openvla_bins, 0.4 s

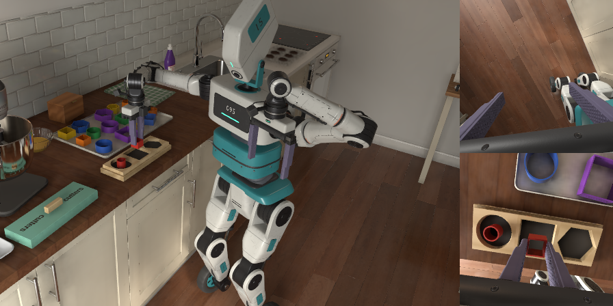R -384 -55 1886, -8 86 50, 46 -41 79, 35. L 114 34 1382, -8 86 50, -66 -42 62, 128. Base. Camera 1017, 8 -86 -50

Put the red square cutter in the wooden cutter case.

129 132 130 129 130 130 52 128 128 128 128 128 128 255 128 128 128
